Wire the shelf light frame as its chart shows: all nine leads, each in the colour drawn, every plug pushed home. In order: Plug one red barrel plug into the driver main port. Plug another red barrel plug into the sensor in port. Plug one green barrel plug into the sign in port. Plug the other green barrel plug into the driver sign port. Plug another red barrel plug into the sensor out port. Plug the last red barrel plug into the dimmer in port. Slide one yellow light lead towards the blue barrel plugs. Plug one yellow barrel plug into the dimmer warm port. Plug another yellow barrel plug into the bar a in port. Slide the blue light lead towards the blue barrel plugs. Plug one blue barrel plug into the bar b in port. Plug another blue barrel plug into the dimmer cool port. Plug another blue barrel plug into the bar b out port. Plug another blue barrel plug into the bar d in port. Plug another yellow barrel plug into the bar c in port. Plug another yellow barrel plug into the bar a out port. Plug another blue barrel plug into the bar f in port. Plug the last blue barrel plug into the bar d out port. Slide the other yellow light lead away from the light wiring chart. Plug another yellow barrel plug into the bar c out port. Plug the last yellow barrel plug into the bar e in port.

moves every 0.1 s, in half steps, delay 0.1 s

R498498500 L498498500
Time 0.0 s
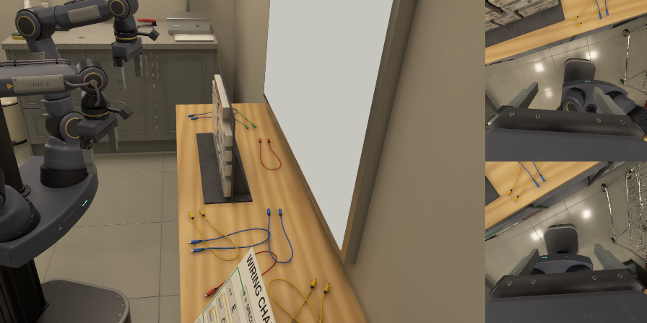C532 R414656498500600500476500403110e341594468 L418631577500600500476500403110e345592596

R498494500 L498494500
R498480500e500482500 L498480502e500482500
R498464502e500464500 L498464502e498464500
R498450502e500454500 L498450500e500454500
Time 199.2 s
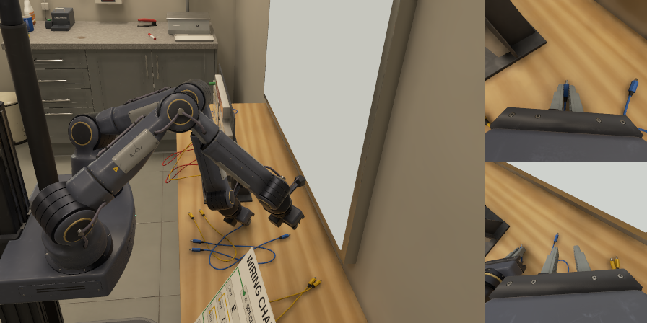C532 R544711505532582548573511433030e464614485 L514742544539577551579500439010e469623533

R490536551497528492500 L487448505491522491500
R489546567495536489500 L481446508486524484500
R489548563493536491500 L475460511478522480500
R492542557493534493500 L473472511471522475500e487484617
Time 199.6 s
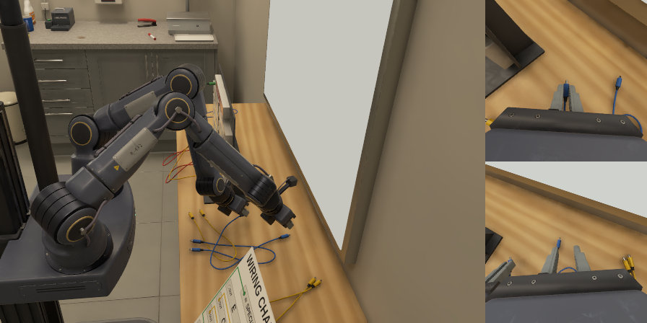C532 R543717513542581542563508422030e460617494 L512733545549577542571494429010e464612537

R493534548495528493500 L473478509465522472500e489506654
R494524536497520494500 L475478507461522472500e481518655
R496514520498512496500 L475478503465518474500
L482482500474514481500
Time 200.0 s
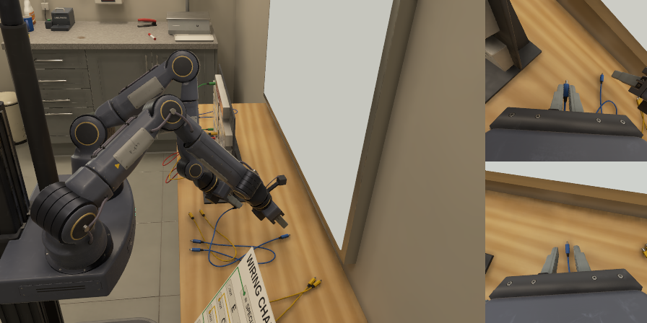C532 R541727525555580526542501409030e453625505 L506727548569571513553462424010e460611565

R498500500500502500500 L490490499485508488500
L496496498494504495500
hold
hold
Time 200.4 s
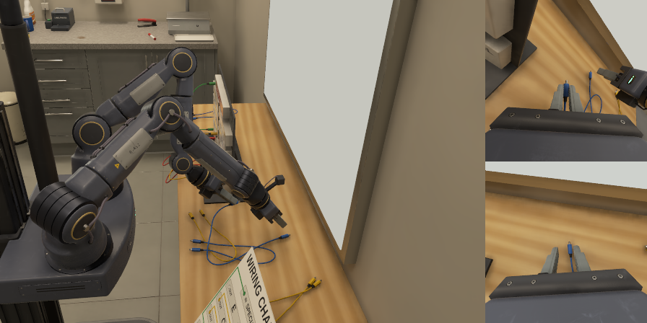C532 R541728526556579524540500408030e452626506 L503725548576565499544447427010e457614577

hold
hold
R496498496
hold
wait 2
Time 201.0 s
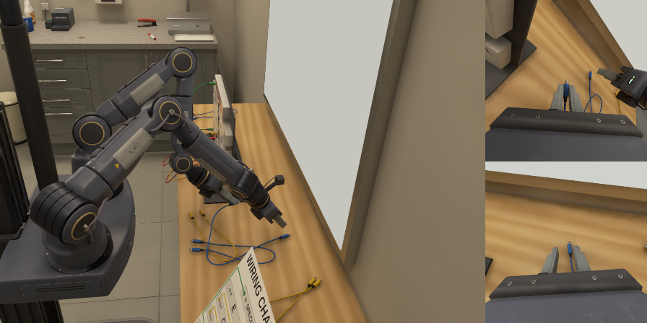C532 R541727526556579524540500408030e452626506 L503725548576565499544447427010e457614577

R503514494500498500500
R509532493
R513544493500498500500
R513544495e520544502
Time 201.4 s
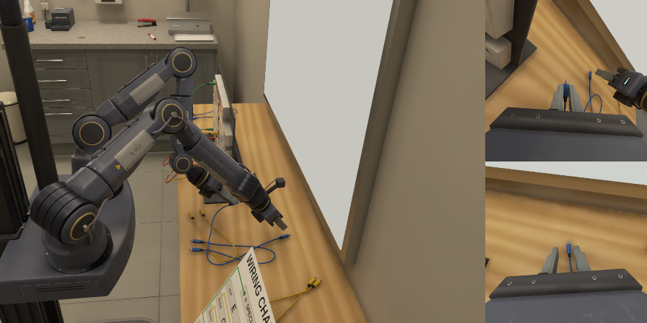C532 R542731525555580525541500409030e454628506 L503725548576565499544447427010e457614577

R509538495500498500500
R506530497
R504522498
R502520498
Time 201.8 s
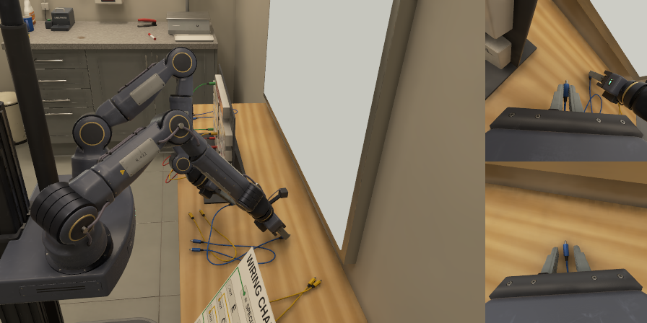C532 R544739525555580525542500409030e458636506 L503725548576565499544447427010e457614577

R500510500
hold
R498498498500498500470
hold
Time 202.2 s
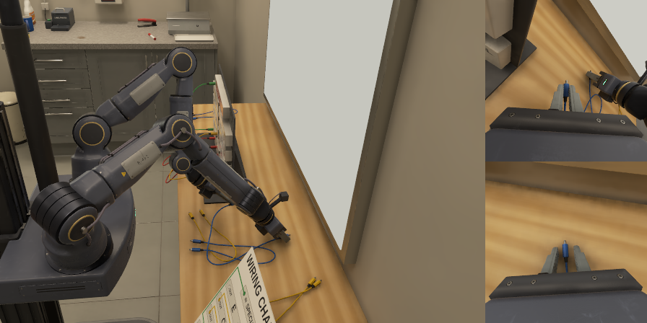C532 R545742525555580525542500409030e459638506 L503725548576565499544447427010e457614577

hold
hold
hold
hold
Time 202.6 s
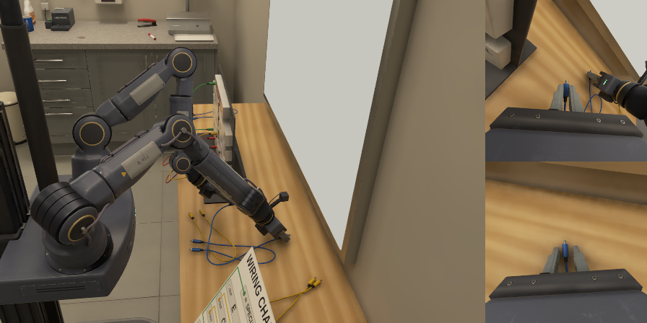C532 R545742525555580526543500409019e459638506 L503725548576565499544447427010e457614577

hold
hold
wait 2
R498478498 L494484495
R496454496 L491468489
